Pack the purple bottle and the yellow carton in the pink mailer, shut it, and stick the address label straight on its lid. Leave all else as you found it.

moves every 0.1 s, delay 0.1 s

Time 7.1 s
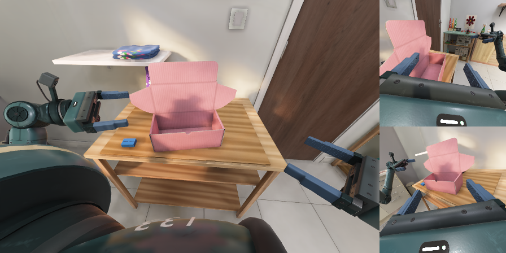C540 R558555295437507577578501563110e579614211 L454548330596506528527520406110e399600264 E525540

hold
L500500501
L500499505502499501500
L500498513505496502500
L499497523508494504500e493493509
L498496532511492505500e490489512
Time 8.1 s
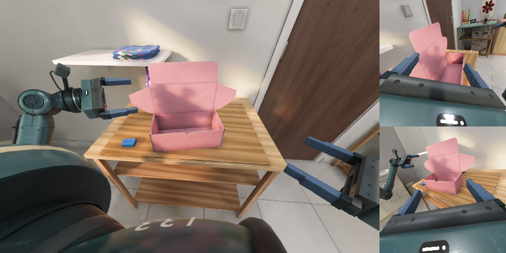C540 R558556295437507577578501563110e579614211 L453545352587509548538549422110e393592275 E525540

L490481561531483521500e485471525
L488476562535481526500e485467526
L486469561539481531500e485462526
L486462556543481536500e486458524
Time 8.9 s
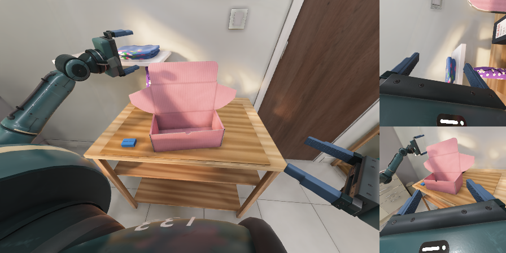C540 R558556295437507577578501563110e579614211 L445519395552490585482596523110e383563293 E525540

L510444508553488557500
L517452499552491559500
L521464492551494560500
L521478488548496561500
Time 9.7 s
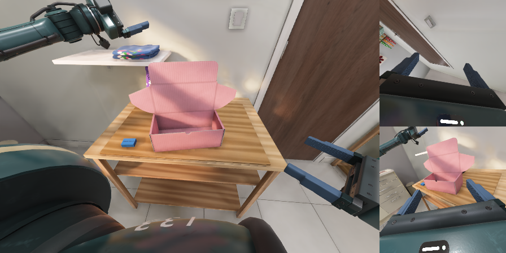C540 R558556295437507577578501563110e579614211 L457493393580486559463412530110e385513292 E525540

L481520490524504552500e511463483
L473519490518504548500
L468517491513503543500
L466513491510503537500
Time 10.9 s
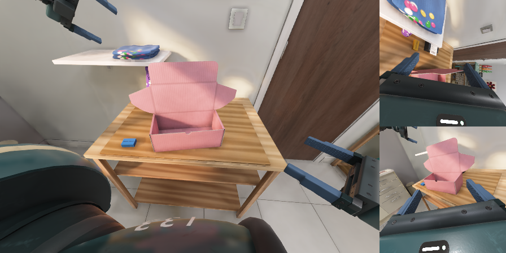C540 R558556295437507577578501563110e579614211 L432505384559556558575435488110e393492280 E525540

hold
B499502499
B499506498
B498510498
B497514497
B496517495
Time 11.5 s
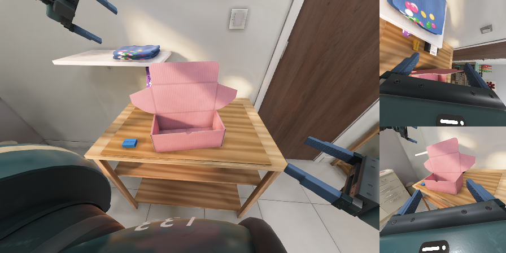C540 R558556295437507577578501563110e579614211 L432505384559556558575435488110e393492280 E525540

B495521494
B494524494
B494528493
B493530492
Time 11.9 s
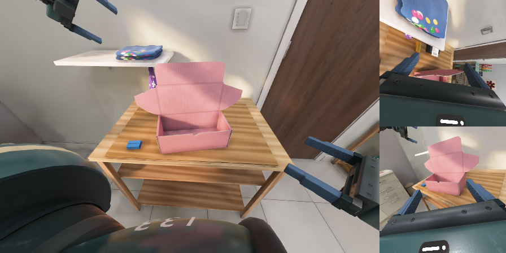C540 R558556295437507577578501563110e579614211 L432505385559556558575435488110e393492280 E525540

B493533491
B492534491
B492536490
B491538490
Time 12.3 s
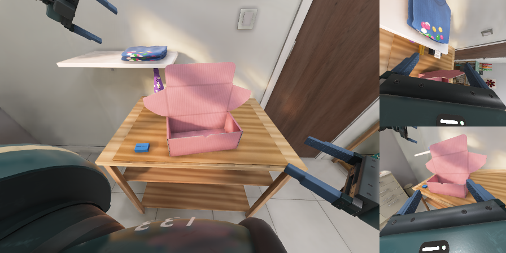C540 R558556295437507577578501563110e579614211 L432505385559556558575435488110e393492280 E525540

B491539489
B491540489
B491540489
B491540490
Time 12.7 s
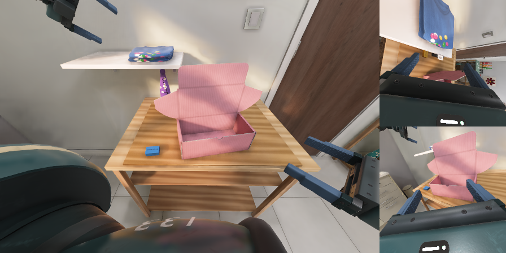C540 R558556295437507577578501563110e579614211 L432505385559556558575435488110e393492280 E525540

B491539490
B491538490
B492537490
B492535490
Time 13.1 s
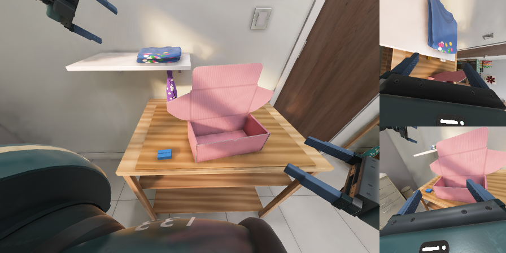C540 R558556295437507577578501563110e579614211 L432505385559556558575435488110e393492280 E525540

B493533491
B493530492
B494528493
B494525493
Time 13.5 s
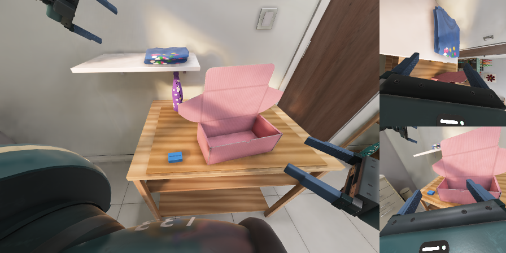C540 R558556295437507577578501563110e579614211 L432505385559556558575435488110e393492280 E525540

B495522494
B495518495
B496515496
B498511497
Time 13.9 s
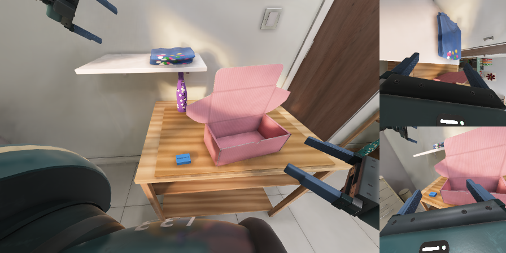C540 R558556295437507577578501563110e579614211 L432505385559556558575435488110e393492280 E525540

B499507498
hold
hold
hold
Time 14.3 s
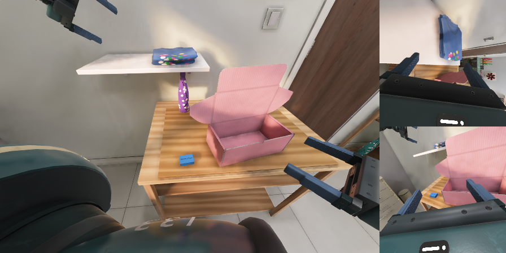C540 R558556295437507577578501563110e579614211 L432505385559556558575435488110e393492280 E525540

hold
hold
E493500
E471499
E439497
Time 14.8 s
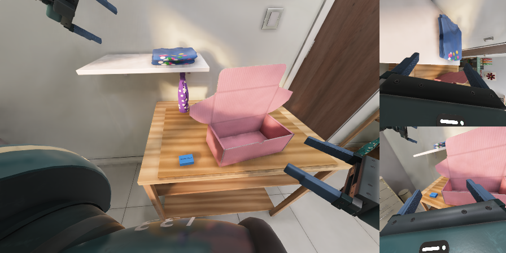C540 R558556295437507577577501563110e580614212 L431505384559556559575435488110e392492279 E525540

E412496
E403495
E416496
E446497
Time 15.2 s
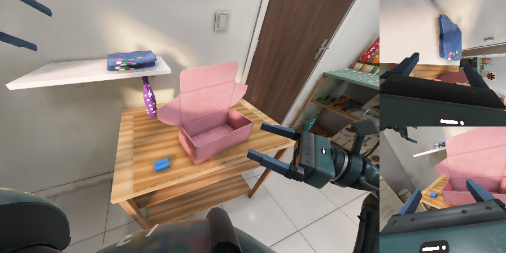C539 R536556310417507555555501583110e581614236 L389505357539556573575435511110e383492246 E508539

hold
hold
hold
hold
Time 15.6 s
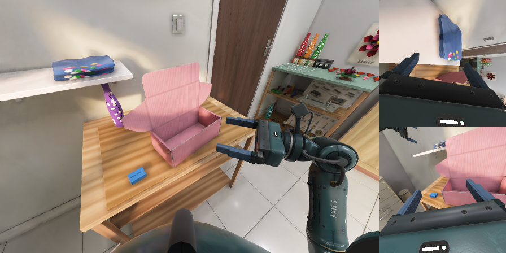C539 R521556315408507539539501592110e579614251 L367505335524556579572435524110e382493224 E497539

hold
hold
L507500494500500500460
L515500487500500500460
L526499477500500500460
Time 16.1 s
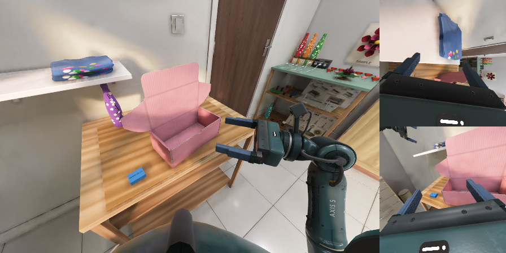C539 R520556315408507538539501592110e579614251 L369505333524556579572435524101e382492222 E497539

L535499470500500500467
L540500466e510506459
L539500467e503515463
L530500474e499517473
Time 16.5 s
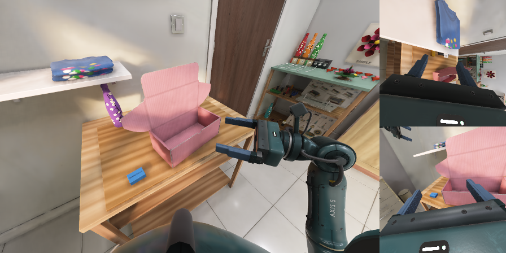C539 R520556315408507538539501592110e579614251 L385505319524556580572435525064e386495204 E497539

L520500483e498513484
L510500492
hold
L500500500
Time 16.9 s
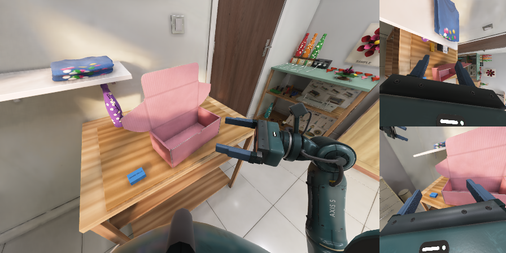C539 R520556315408507538539501592110e579614251 L390505314524556579572435525064e386498199 E497539

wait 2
L500503500
L501509501498501500500e494505503
L502517502495502500500e490508507
L504526504492502500500e486511511
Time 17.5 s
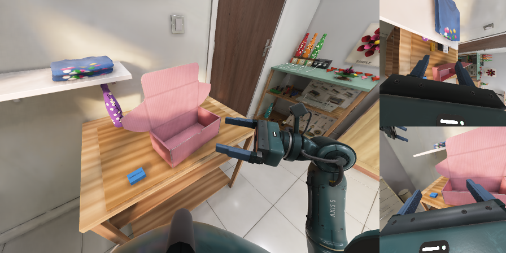C539 R520556315408507538539501592110e578614251 L390507314524557579572435525064e385499200 E497539

L505534504490502500500e483515514
L506541504489503501500e480520517
L506546505488503502500e479523520
L508549506487502503500e477528525
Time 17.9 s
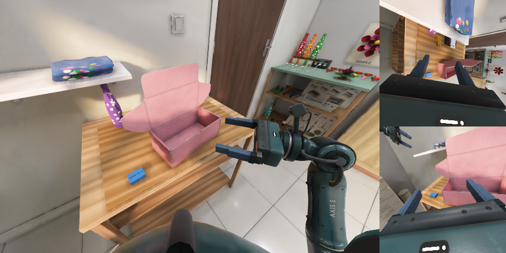C539 R520556315408507538539501592110e579614251 L392521315526567569573439531064e378505205 E497539

L508550506488501505500e478531527
L508549507489500506500e479536529
L509547509491498507500e481540532
L509544511493497507500e484543532
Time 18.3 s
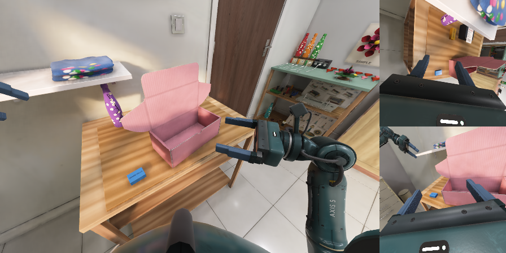C539 R520556315408507538539501592110e579614251 L396544319521581555578452541064e367523220 E497539

L509538513496496507500e489542534
L510532515499494507500e493544534
L511526517502492506500e496546534
L512520517505490505500e501544532
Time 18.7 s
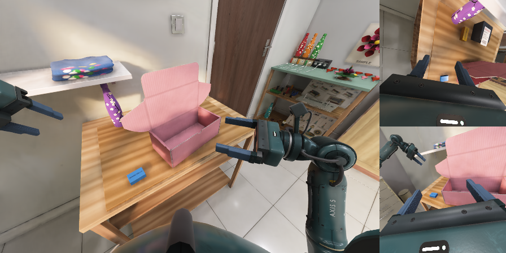C539 R520556315408507538539501592110e579614251 L399558323511585552579461547064e364536230 E497539

L512514517507489504500e505542531
L511509516508489502500e507538526
L510504514508489500500e509534524
L509501512508489499500e510530521
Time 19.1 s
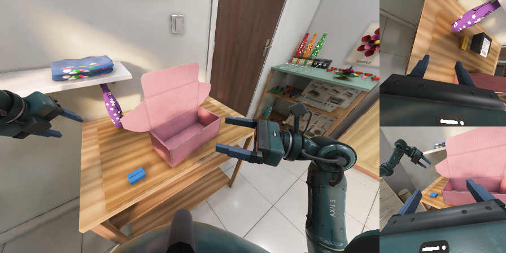C539 R520556315408507538539501592110e579614251 L404564330498580560573460556064e365554243 E497539

L509500510508490499500e510526518
L507499507507492498500e509521513
L505498504505494498500e508516510
L503498503504496498500e506510507
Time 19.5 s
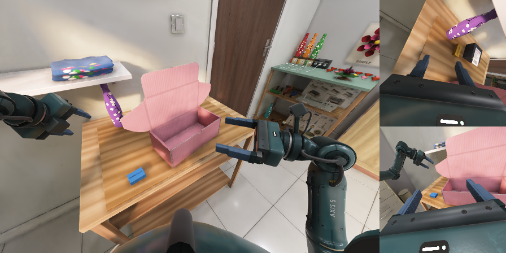C539 R520556315408507538539501592110e579614251 L407564335491573568563452561064e370565251 E497539

hold
hold
L500500500
hold
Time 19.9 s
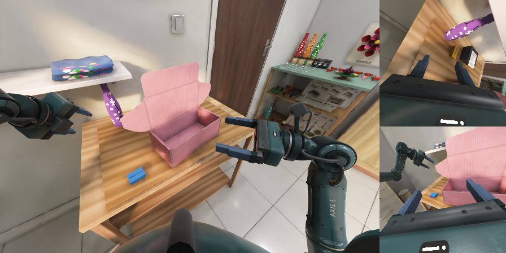C539 R520556315408507538539501592110e579614252 L408564335489571570560449561064e371568253 E497539

hold
L503506505499500500500
L507514510498500499500
L512525518498501498500
L516533525497503497500
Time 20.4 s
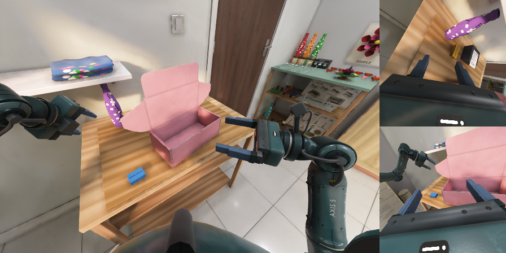C539 R520556315408507538539501592110e579614252 L410568338490572568560449562064e372569254 E497539

L517539529497504497500
L516539531497505499500
L514539533496506501500
L511536536496507503500
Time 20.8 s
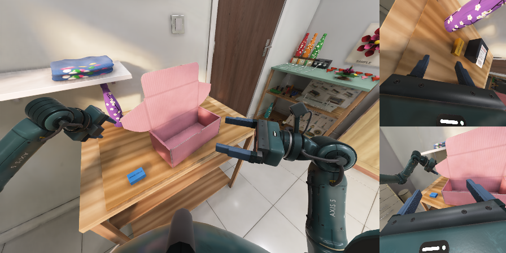C539 R520556315408507539539501592110e579614252 L417584351496576565562451561064e379577261 E497539

L509530540496507505500
L507523545495507508500
L508515548495507511500
L509508549494507514500
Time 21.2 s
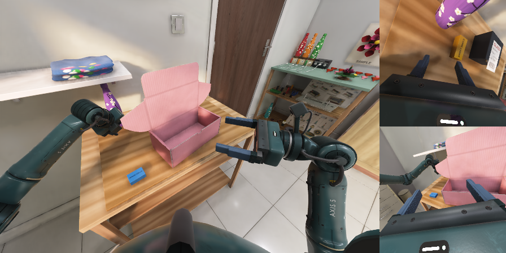C539 R520556315408507539539501592110e579614252 L420596368496580560572461557064e388581273 E497539

L509501545494506515500
L509498540494505516500
L507498530495503517500e528477531
L504499521495502517500e521476524
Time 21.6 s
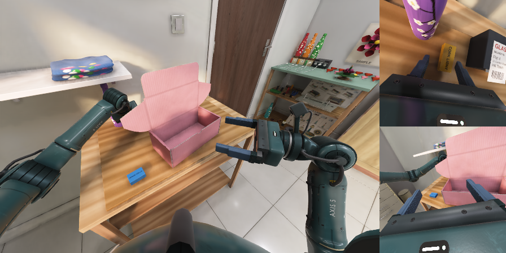C539 R520556315408507539539501592110e579614252 L425597386483583553583483553064e402575290 E497539

L501499511496501513500e513482515
L500500505497501508500e507489508
L499500502499500504500e502494503
hold
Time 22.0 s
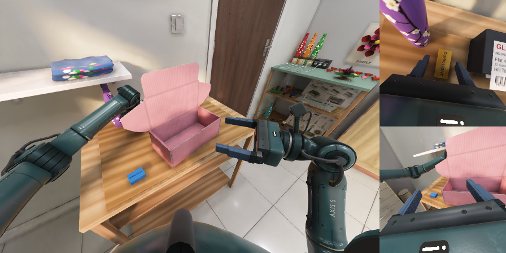C539 R520556315408507538539501592110e579614251 L425597391469582549585500553064e409567298 E497539

hold
hold
L501506502500499500493e501498501
L502513504500499500486e502497502
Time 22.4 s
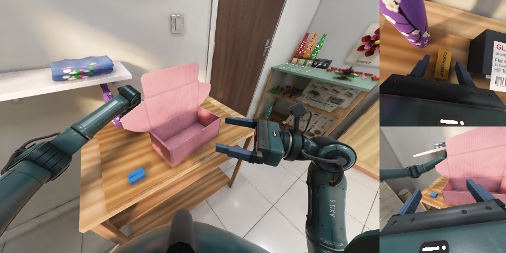C539 R520556315408507538539501592110e579614251 L425598391469582549585500553064e409566298 E497539

L502517503500499500500e502500501
L500517501500499500491
L500516500
L500512500
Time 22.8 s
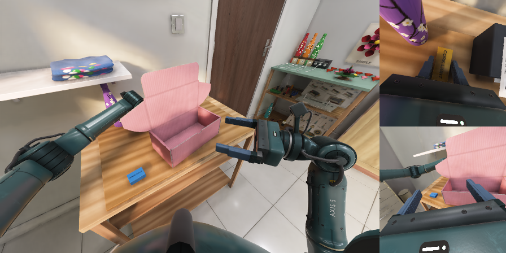C539 R520556315408507538539501592110e579614252 L426605392468582548584501554043e410567298 E497539

L500507500
hold
hold
hold
L500500500500500500497
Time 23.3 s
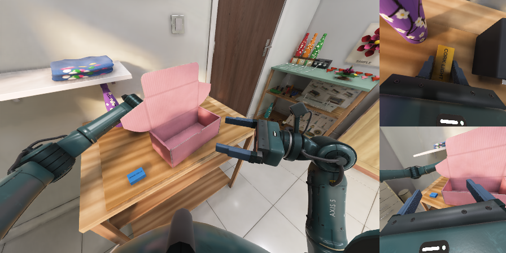C539 R520556315408507538539501592110e579614252 L426607392468582548584501554043e410568298 E497539

L500500500500500500496
hold
L500500500500500500497
hold
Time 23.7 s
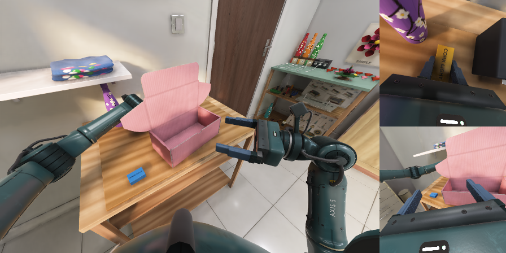C539 R520556315408507538539501592110e579614252 L426607392468582548584501554038e410568298 E497539

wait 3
L500492499
L499485496500502499500
L497485483499505496500
L494490468497509493500
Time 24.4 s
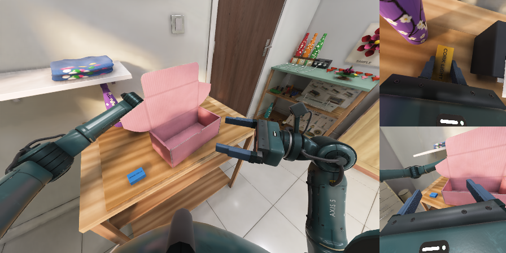C539 R520556315408507538539501592110e579614251 L426604391469582549585500553037e409567298 E497539

L492493455497512492500
L493494448496514491500
L494495444496515491500
L496494443496514492500
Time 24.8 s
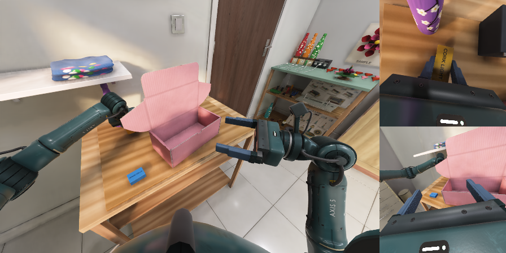C539 R520556315408507538539501592110e579614252 L423600371489587549593491537037e387568281 E497539

L500494443497514493500
L505493444497515494500
L511490445497515495500
L518487447498515496500
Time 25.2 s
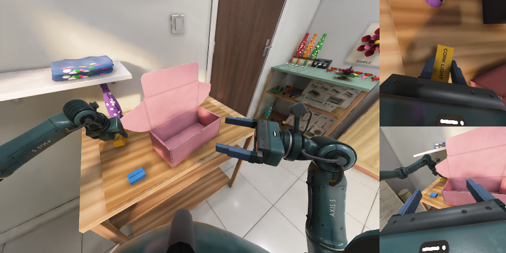C539 R520556315408507538539501592110e579614252 L423597351505588547597485520037e376566267 E497539

L526483453498515497500
L533480459499515498500
L540476468499515498500
L546475475500514499500
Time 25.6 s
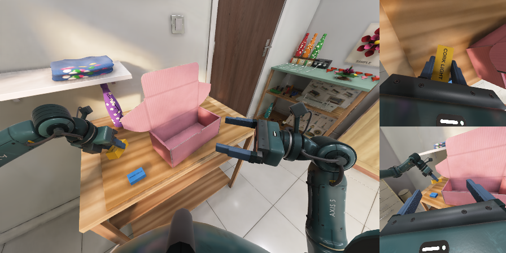C539 R520556315408507538539501592110e579614252 L432590331517589543598481499037e370561257 E497539

L550474485500514500500
L552474493501513500500
L553474501501512500500
L554476506501511501500
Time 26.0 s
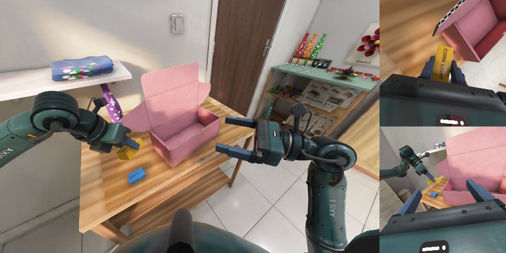C539 R520556315408507539539501592110e579614252 L455578324527588539596481477037e382563277 E497539

L553479513502510501500
L551482518503510501500
L549486523503510501500
L548489527503509501500
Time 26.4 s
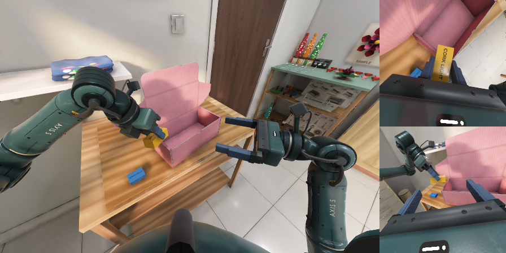C539 R520556315408507539539501592110e579614252 L474571328530588537592483465037e396561292 E497539

L546492531503509500500
L543495534503509500500
L540497538503509500500
L538499541503509499500
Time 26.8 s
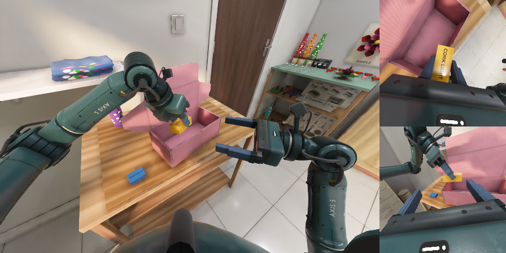C539 R520556315408507539539501592110e579614252 L496567343535587535586486450037e417556304 E497539

L534502544504509498500
L530505546504510498500
L525512546504511497500
L521518543504511496500
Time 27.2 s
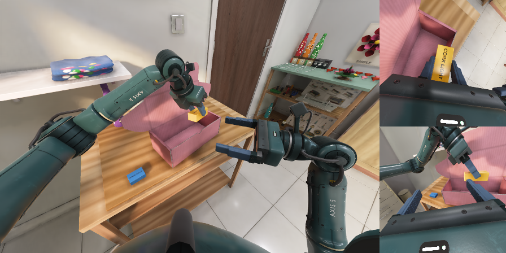C539 R520556315408507539539501592110e579614252 L509567358540585534579487440037e428554308 E497539

L513520532504509496500
L506516520503507496500
L501510509
hold
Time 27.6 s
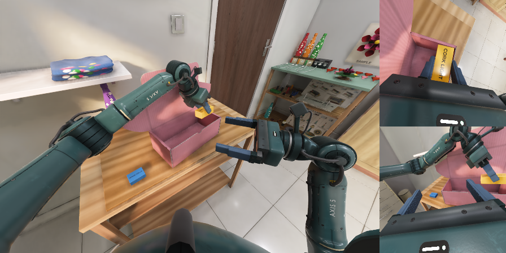C539 R520556315408507539539501592110e579614251 L516574371549582531569486429037e436555308 E497539

hold
hold
L499509502
L499519502
